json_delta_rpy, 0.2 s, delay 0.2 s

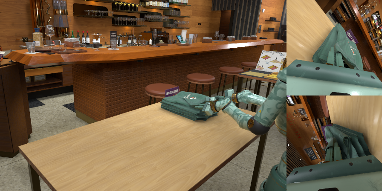R 586 -153 102, 95 8 -29, -29 -3 -96, 2. L 591 83 95, 95 -6 -32, 15 -79 59, 3. Base. Camera -169 1308 597, 69 -66 -30, -69 -72 3

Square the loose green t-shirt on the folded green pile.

{"right": {"position": {"x": -4.4, "y": 0.6, "z": -1.3}, "rotation": {"roll": -1.3, "pitch": -0.4, "yaw": 0.4}, "grip": 0.00}, "left": {"position": {"x": -5.4, "y": -1.1, "z": -1.0}, "rotation": {"roll": 0.2, "pitch": 0.0, "yaw": 0.0}}}
